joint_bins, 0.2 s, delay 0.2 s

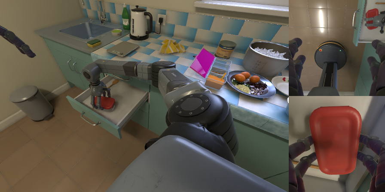R joints 57 54 -65 65 -107 80 81, 674 -418 70, 0 -3 -100, -29 96 -2, 91, tips 22 -56 176, 22 54 176, -22 54 176, -22 -56 176. L joints 131 4 -116 55 -45 98 -45, 609 -98 569, 0 0 -100, 0 -100 0, 151, tips 22 88 176, 22 -88 176, -22 -88 176, -22 88 176. Torso joints 440. Camera 93 -68 748, 38 -59 -71, -84 -54 0

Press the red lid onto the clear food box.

127 127 128 125 128 126 126 128 128 127 128 128 130 129 128 129 128 128 127 128 128 128 128 128 128 128 128 255 128 128 128 128 128 128 128 128 128 128 128 128 128
